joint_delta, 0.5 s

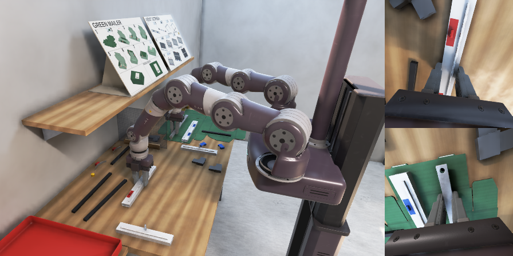R joints 24 89 -12 55 0 48 65, 565 -416 23, 1 0 -100, 100 0 1, 17. L joints -15 83 -14 75 0 37 105, 552 51 19, 0 0 -100, -100 0 0, 31. Torso joints 829. Base. Camera 158 821 681, 22 -87 -44, -97 -26 4

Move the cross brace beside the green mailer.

R500502499496500504499514 L500499500500499502501514 B500500500
